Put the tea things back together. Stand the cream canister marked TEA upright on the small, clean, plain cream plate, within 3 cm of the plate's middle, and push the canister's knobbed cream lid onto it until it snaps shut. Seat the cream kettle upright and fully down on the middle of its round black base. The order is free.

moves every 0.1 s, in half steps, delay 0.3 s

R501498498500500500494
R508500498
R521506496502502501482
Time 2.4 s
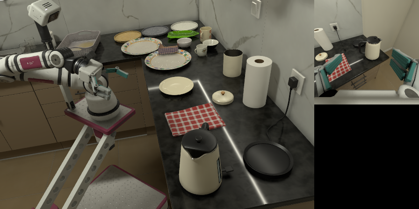C535 R456618456586538466462502407120e323614504

R537512491506512506500e537414507
R554520487514524512500e571366513
R563524485519530515483e600348511
R569526484525536517500e621354497
R570528482528542516477e633376476
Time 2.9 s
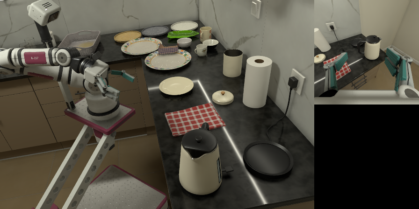C535 R462620455582541461456503410099e327605505

R574526482529546514500e643398466
R576526483533548514477e661406483
R579530483537550512500e679412505
R579530483537552507490e680430519
R562520487529540502500e640458524
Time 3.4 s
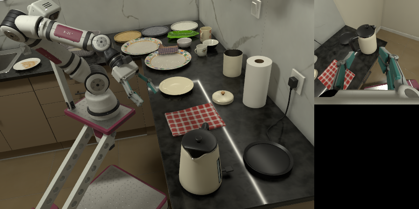C535 R482628450556565448425514436062e360569502

R538508494516522500500e580482520
R519504495510514499500e549490514
R516506495510512499500e546490519
R517506494510510499500e549492523
R517506494509512500500e550494521
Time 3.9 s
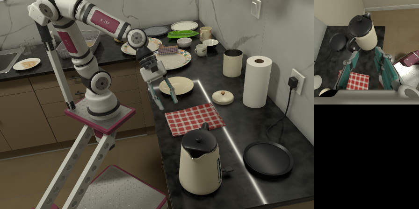C535 R498634447534580451407522471044e400553507

R518502496508512498500e542498515
R518500496508512498500e529502498
R522502494510514499500e520506472
R531508494515518497500e513514432
R539512492519524495500e513524404
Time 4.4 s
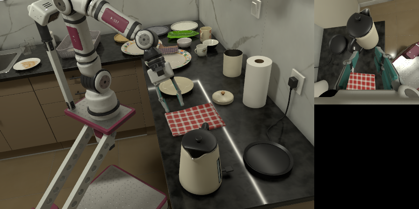C535 R503636446529584455404525484044e413551512

R543514490520528493500e520534396
R552516490520530493500e531540405
R565520486524534490500e549544413
R565520486522530489500
R547514490513518494500
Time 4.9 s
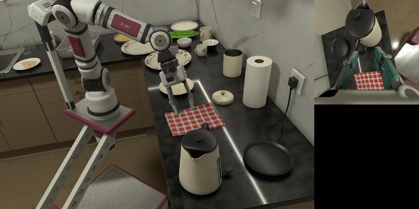C535 R514640444523590463405528509044e418556493

R524506495
R510500499
R501496498499500497500
hold
hold
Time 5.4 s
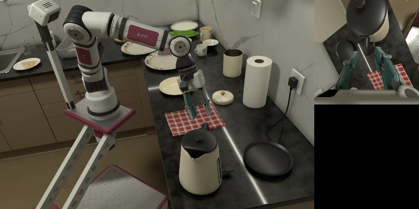C535 R527645442521593471409530530044e430565478

hold
hold
hold
R497494501
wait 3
R499510493
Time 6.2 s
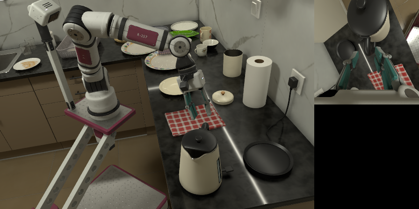C535 R527645442522593471410531530044e430565478

R500526484
R507550476
R511566472500500500497
R513564477
R511554481
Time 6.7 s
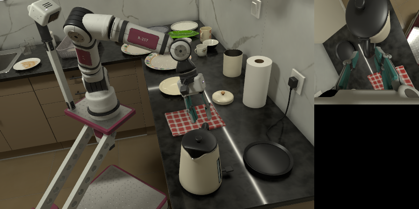C535 R527649439522593471410531530044e430566476

R507536488
R503524490
R502510497
hold
hold
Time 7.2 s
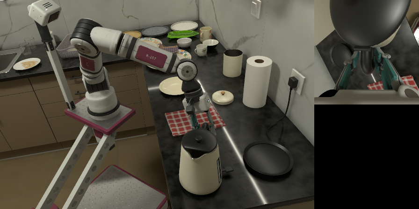C535 R530664434522593471410531530041e436574468

R498498499500500500460
hold
hold
R499498497
hold
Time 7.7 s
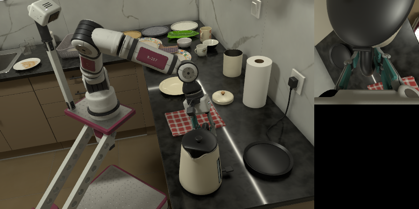C535 R531665434521593471410530530036e437575467

hold
hold
R501482498e494486515
R504464500
R515438506496492495500
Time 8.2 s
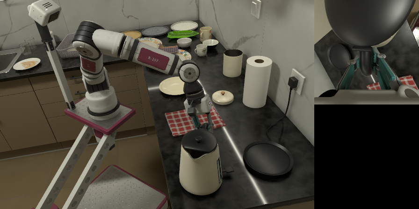C535 R531665434519594472409528530025e438576466

R519422511494480499500
R528424516491472504500
R546444524491466504500
R560470527494462503500
R564484525494462503500
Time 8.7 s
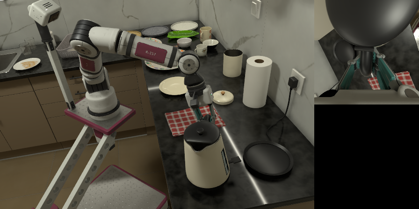C535 R534655435523594476407529522022e436574467

R562488524494464503500
R562486524492464502500
R561486523490464501500
R563486522490464501500
R562486521490464501500
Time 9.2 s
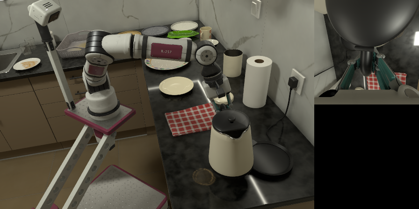C535 R551651443526595485404524488022e446582463

R562488517490466501500
R565492516491466500500
R565496516491470500500
R546502512492480498500
R520506505491492495500
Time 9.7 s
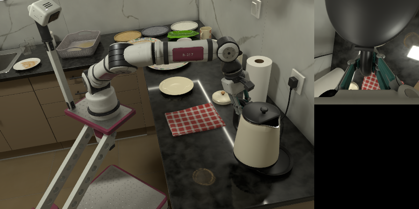C535 R569651449526596492413520455022e463594463

R504500498491498495500
hold
hold
R498486496492500493500
hold
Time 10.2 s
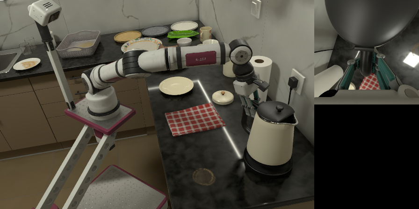C535 R577655451526596494420518443022e474602466

R498486499491500495500
hold
hold
hold
hold
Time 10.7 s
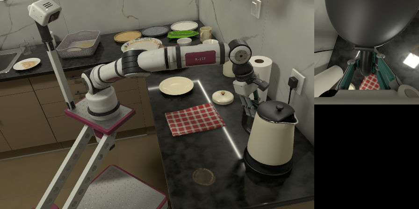C535 R578655451527596493420518442022e473602466

hold
R498486496
hold
hold
hold
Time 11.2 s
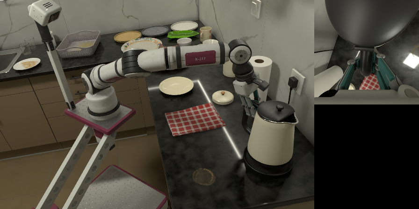C535 R578655451527596493421518442022e473602466

R499492502
R499498506
R499506506492500498500
R498510503
R497512501
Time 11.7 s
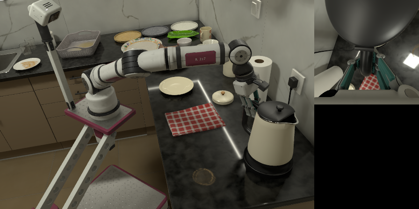C535 R578655451527596493420518442022e473602466

R498508499495500497500
R498506499497500498500
R498510499502500501519
hold
R497504501
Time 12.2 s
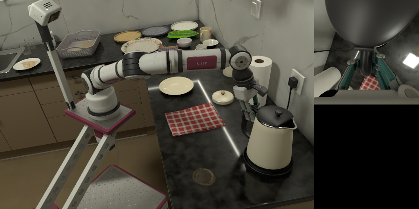C535 R578662452526596493420517442022e474604465

R497500501497500501500e501492507
hold
hold
hold
hold
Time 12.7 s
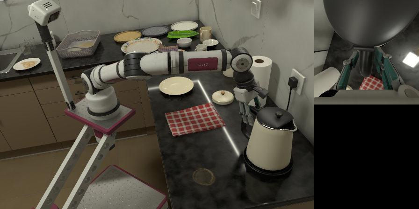C535 R578663452525597493420517442045e475604466

hold
hold
hold
R496498502
hold
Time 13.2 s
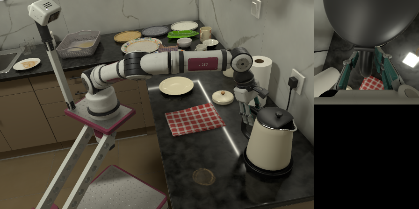C535 R578663452525597493420516442045e475604466

hold
hold
R494482503
R487464506
R478438511
R472420516500502500500
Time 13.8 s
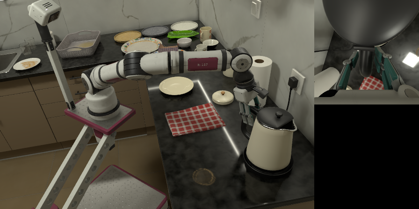C535 R578663452525597493420516442045e475604466

R469418538503508502500
R474434561507516504500
R482462584508524507500
R489492600508530509500
R494506604511534509500
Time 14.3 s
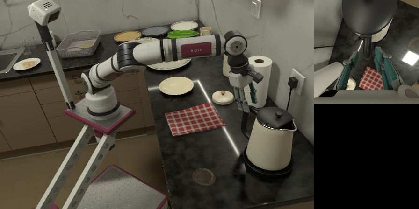C535 R572647457525597493418517445045e470595468

R495508603512536507507
R495508598512534507500
R495510598513532505511
R494510600515534506500e514488536
R495508598516534504507
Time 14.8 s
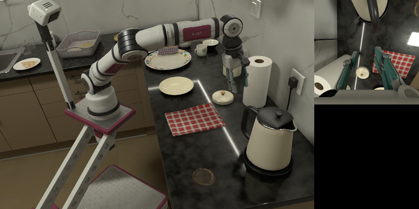C535 R569644483517599495405515472049e472588477

R496508597514532503500
R495508598512534502508
R495510603513534501500
R497508599514534499507
R498508600516534500500
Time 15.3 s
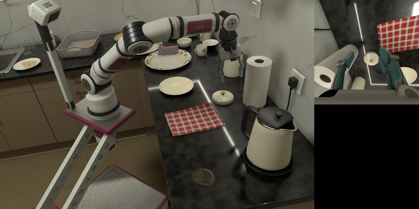C535 R568648510512599503401511505067e476585487

R500510606516532500508
R504510603513532498500e514492545
R505508604514534496507e514490549
R509506597515534494500e514494545
R513508595515534494508e517500544
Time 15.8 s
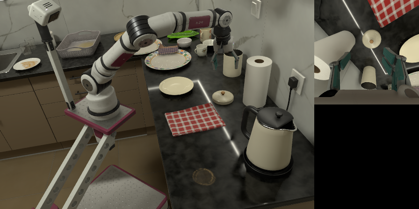C535 R568652538513598512408508538092e479584496

R516508594513532494500e517500551
R519508591513532494507
R522506591513534494500e520510550
R526508588512534491506e524518546
R530506586510534490500e527524550
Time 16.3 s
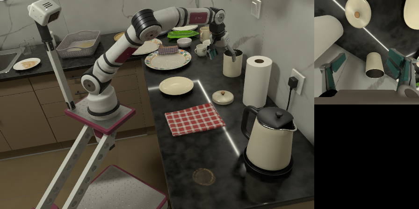C535 R571655566522596517426505567107e483582510

R532506585510532490500e531530554
R539506586509526492500e536542557
R537506576506520494500e534546561
R528504555503510495500
R517500530
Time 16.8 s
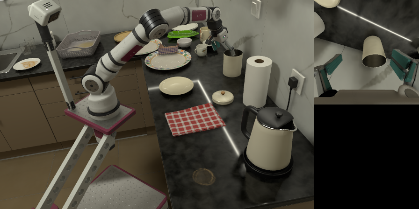C535 R579659591535592518451501587120e490588525

R509496512
R503498506
R500496500500502500500
R499496497
hold
